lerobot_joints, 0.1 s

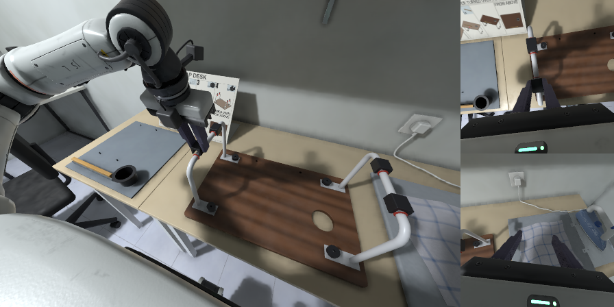R joints 129 89 -105 121 -109 85 51, 473 -466 279, 61 -23 -76, -35 -94 0, 80. L joints 100 58 -75 127 -87 101 71, 403 227 227, 28 1 -96, 3 -100 0, 27. Torso joints 270. Base. Head 22 45. Camera 146 31 502, 66 27 -70, 38 -93 0
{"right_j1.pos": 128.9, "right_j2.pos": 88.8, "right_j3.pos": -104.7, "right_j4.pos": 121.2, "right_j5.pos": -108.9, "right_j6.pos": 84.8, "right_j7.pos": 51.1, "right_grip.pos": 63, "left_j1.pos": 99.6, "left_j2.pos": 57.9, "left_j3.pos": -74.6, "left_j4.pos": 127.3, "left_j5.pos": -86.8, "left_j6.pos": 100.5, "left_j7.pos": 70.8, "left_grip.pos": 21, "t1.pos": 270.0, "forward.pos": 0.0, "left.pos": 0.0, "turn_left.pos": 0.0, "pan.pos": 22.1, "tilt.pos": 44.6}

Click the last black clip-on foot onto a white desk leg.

{"right_j1.pos": 128.9, "right_j2.pos": 88.8, "right_j3.pos": -104.7, "right_j4.pos": 121.2, "right_j5.pos": -108.9, "right_j6.pos": 84.8, "right_j7.pos": 51.1, "right_grip.pos": 63, "left_j1.pos": 98.3, "left_j2.pos": 58.3, "left_j3.pos": -75.2, "left_j4.pos": 128.1, "left_j5.pos": -88.3, "left_j6.pos": 99.5, "left_j7.pos": 71.1, "left_grip.pos": 14, "t1.pos": 270.0, "forward.pos": 0.0, "left.pos": 0.0, "turn_left.pos": 0.0, "pan.pos": 22.0, "tilt.pos": 44.6}
